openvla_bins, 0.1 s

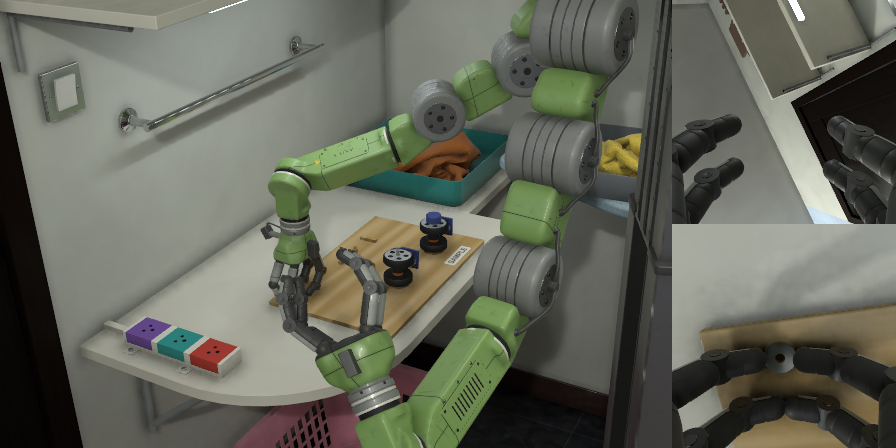R -73 145 1822, 4 90 44, 61 -37 70, 16, tips 19 -18 131, 18 14 130, -18 7 131, -18 -7 131. L -18 61 1112, -39 -90 21, -87 43 23, 61, tips 19 39 147, 18 -39 147, -18 -39 147, -18 39 147. Base. Camera 1697, -4 -90 -44

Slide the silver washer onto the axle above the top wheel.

128 128 128 128 128 128 0 128 129 128 128 126 127 128 126 127 128 129 127 128 128 128 128 128 128 125 128 128 128 128 128 128 128 128 128 128 128 128 128 128 128
